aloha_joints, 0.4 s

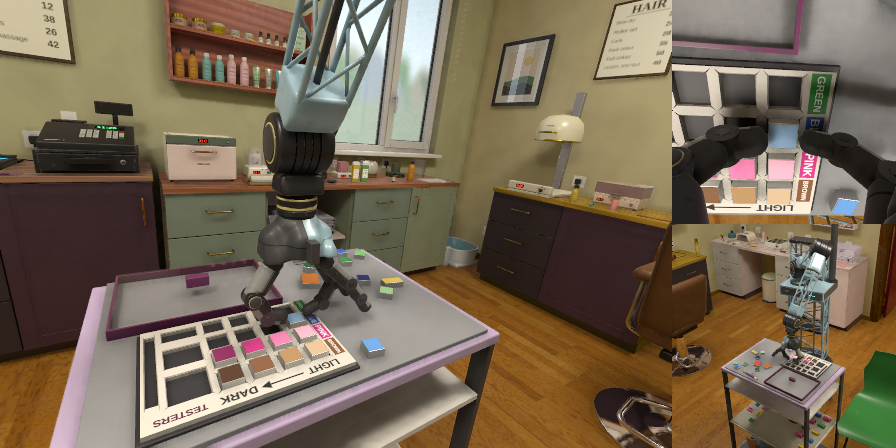R joints -44 54 -32 101 42 39 87, 686 237 29, -1 -2 -100, -14 -99 3, 27, tips 0 -26 158, 30 119 162, 0 24 161, -30 118 162. Torso joints 548. Base. Camera 301 490 329, 73 -62 -28, -62 -78 8
[-0.776, 0.950, -0.558, 1.756, 0.727, 0.676, 1.524, 0.18, 0.000, -0.026, 0.158, 0.030, 0.119, 0.162, 0.000, 0.024, 0.161, -0.030, 0.118, 0.162, 0.548, 0.000, 0.000, 0.000]

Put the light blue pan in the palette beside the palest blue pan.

[-0.800, 0.908, -0.585, 1.803, 0.727, 0.682, 1.528, 0.18, 0.000, -0.027, 0.158, 0.030, 0.124, 0.157, 0.000, 0.024, 0.160, -0.030, 0.124, 0.158, 0.547, 0.000, 0.000, 0.000]
